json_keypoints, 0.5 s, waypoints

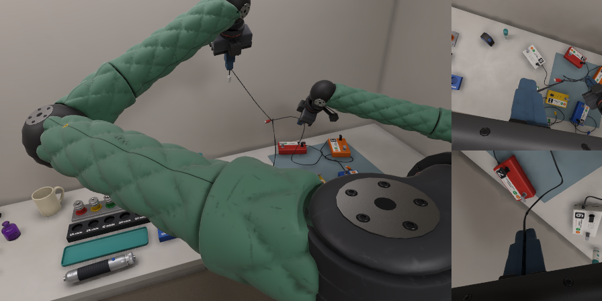R 938 -129 246, 61 5 -79, -66 59 -47, 1. L 841 171 549, 48 -3 -88, 5 -100 6, 0. Camera -66 406 845, 82 -18 -54, -26 -96 -8
{"right": {"points": [864.9, -135.2, 340.5, 945.3, -135.3, 250.8, 931.2, -122.7, 240.7]}, "left": {"points": [783.2, 173.8, 654.4, 841.5, 160.7, 549.8, 840.5, 180.6, 548.7]}}

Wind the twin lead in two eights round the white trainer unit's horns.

{"right": {"points": [871.5, -153.3, 337.2, 950.0, -155.7, 245.9, 937.0, -143.8, 236.6]}, "left": {"points": [778.6, 185.6, 638.7, 836.8, 172.5, 534.2, 835.9, 192.5, 533.1]}}
